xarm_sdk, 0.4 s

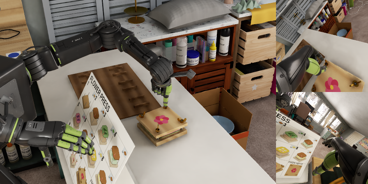R 451 -118 266, 36 21 -91, 78 46 42, 96, tips 15 -12 123, 21 106 124, 4 107 125, -13 107 122, -28 105 102. L 480 441 87, 0 0 -100, 38 -93 0, 10, tips 15 -29 124, 15 -64 125, 6 -43 74, -10 -40 66, -21 -39 60. Base. Camera 918 -630 870, -39 75 -54, 90 44 -4
right.set_servo_cartesian([451.0, -117.6, 266.5, 155.0, 0.0, 120.6])
right.set_gripper_position(850)
right.move_thumb(15.0, -12.4, 122.8)
right.move_index(21.2, 105.9, 124.1)
right.move_middle(4.1, 106.6, 125.2)
right.move_ring(-12.7, 106.7, 121.7)
right.move_little(-28.0, 104.7, 101.9)
left.set_servo_cartesian([480.1, 440.6, 87.4, -179.9, -0.2, 22.2])
left.set_gripper_position(85)
left.move_thumb(14.7, -29.1, 124.5)
left.move_index(15.4, -64.1, 125.2)
left.move_middle(5.9, -43.2, 74.2)
left.move_ring(-10.3, -39.9, 66.2)
left.move_little(-21.1, -38.9, 59.5)
base.move(0.0, 0.0, 0.0)

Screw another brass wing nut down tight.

right.set_servo_cartesian([450.9, -117.5, 266.6, 155.0, 0.0, 120.6])
right.move_thumb(14.3, -12.2, 123.3)
right.move_index(21.2, 106.0, 124.4)
right.move_middle(4.1, 106.4, 125.2)
right.move_ring(-13.0, 106.6, 121.8)
right.move_little(-28.7, 105.1, 101.9)
left.set_servo_cartesian([480.0, 443.1, 87.8, -178.2, -0.1, -6.8])
left.set_gripper_position(84)
left.move_thumb(14.7, -28.8, 125.1)
left.move_index(14.7, -63.8, 125.2)
left.move_middle(5.8, -43.6, 73.7)
left.move_ring(-10.4, -40.0, 66.3)
left.move_little(-20.8, -39.5, 58.7)
